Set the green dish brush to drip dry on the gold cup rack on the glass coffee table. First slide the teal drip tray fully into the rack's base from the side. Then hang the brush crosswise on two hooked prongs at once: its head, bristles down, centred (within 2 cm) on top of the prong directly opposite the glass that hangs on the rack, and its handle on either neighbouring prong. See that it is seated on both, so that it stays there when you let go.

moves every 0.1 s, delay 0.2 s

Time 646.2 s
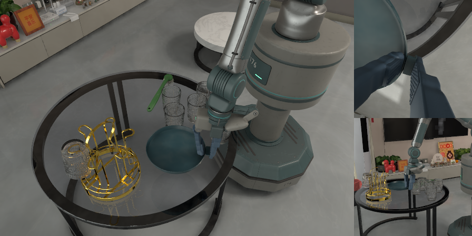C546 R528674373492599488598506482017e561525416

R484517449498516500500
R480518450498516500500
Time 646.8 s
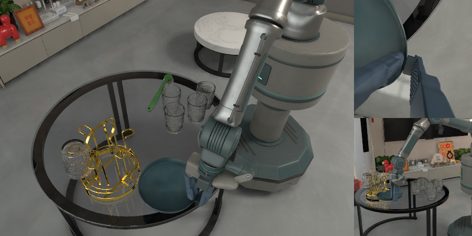C546 R518687338489599491586505449017e560557400

R489518487
R495509495
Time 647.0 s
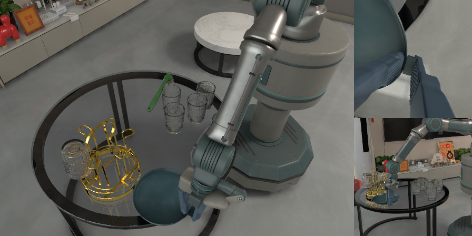C546 R513693332489599492582505443017e560568398

hold
R500498501499500500500
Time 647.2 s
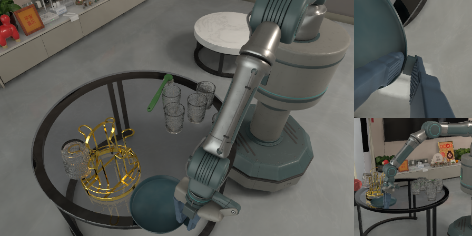C546 R512696330488599492581505442017e559571398

hold
R500498501
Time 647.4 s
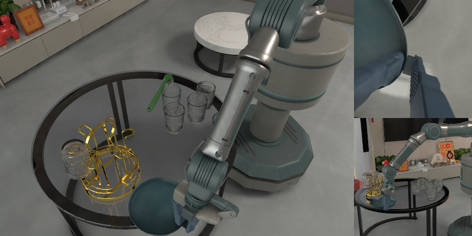C546 R512697329488599492581505442017e559573398

R500498501
R496499504500501500500
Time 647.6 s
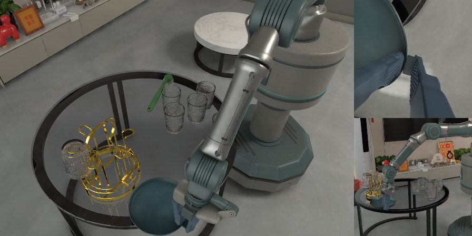C546 R511697329488599491581504442017e559573398

R492500508500502499500
R489500510500502499500
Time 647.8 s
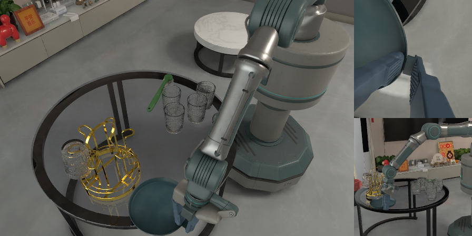C546 R511697330488599491581504441017e559573398

R489499509
R490498508500501501500
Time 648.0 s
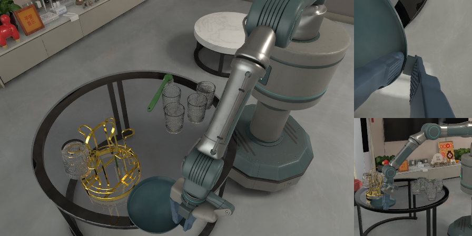C546 R509698331490599491580503440017e557573399

R491498508501500502500
R490498508501500502500
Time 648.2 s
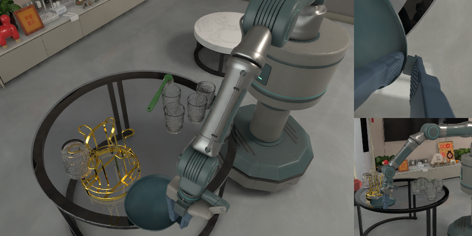C546 R507698333489599491580503440017e556573400

R489498509
R486498511
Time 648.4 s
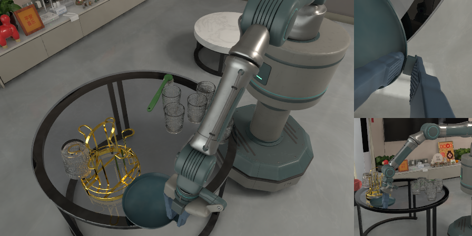C546 R505698334488599492580505440017e556573400

R482497514
R478498517
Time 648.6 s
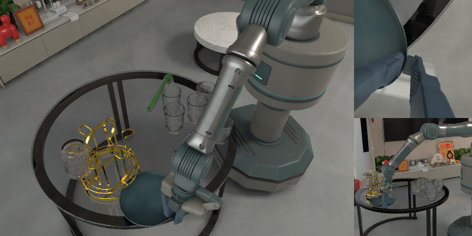C546 R503698336488599492580505440017e555573401

R475498518
R474498519
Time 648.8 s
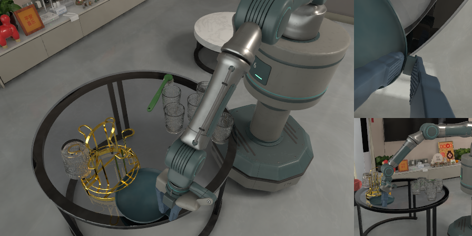C546 R499698339488599492580505440017e552573402

R474498519
R475498520
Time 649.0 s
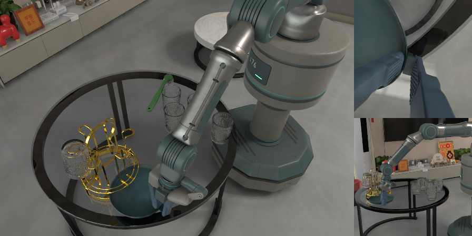C546 R492698343488599492580505440017e548574406

R475498519
R478498516
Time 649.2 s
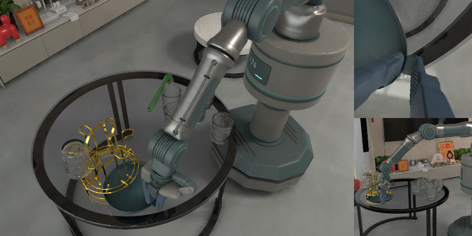C546 R488698346488599492580505440017e547574407

R483499513500500500510
R491499508500500500507
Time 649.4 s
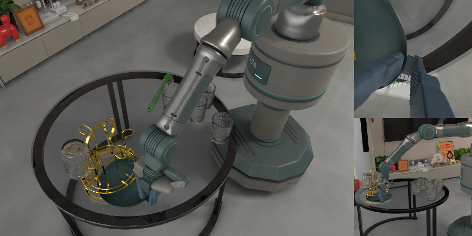C546 R483698350488599492580505440017e544575409

R497498504
hold
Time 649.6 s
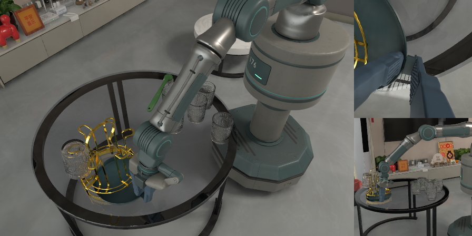C546 R479698352488599492580505440027e541576412

R501496501
R501490500
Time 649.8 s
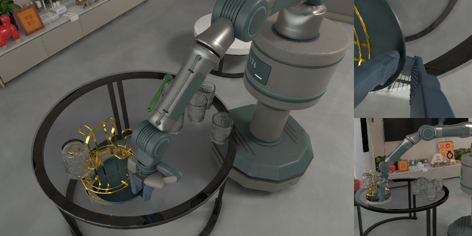C546 R479698353488599492580505440024e541576412

R501483500501500502497
R504486499503500506500
